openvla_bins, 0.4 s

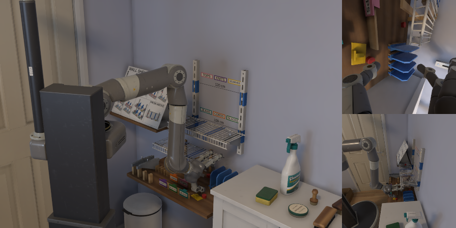R 181 318 2135, 58 35 73, 41 -91 11, 99, tips 0 -62 176, 30 125 157, 0 60 178, -30 125 157. Base. Camera 1131, 0 -94 -34

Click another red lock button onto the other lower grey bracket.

133 141 139 128 127 130 167 128 128 128 128 128 128 128 128 128 128 128 128 128 128 128
